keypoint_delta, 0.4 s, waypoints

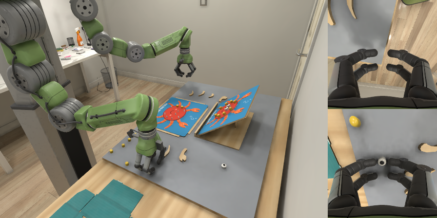R -79 569 522, 0 100 0, 51 0 86, 22, tips 18 -19 131, 18 19 130, -18 19 131, -18 -19 131. L 104 506 1197, 1 100 0, -93 1 37, 19, tips 18 17 131, 18 -17 131, -18 -17 130, -18 17 130. Base. Camera 580, -3 53 85, 100 6 0

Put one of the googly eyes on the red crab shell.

R500500500504500507496500493t500502500i500497499m500492500r500508500 L500500500504500498496500502t500499500i500500500m500500500r500499500
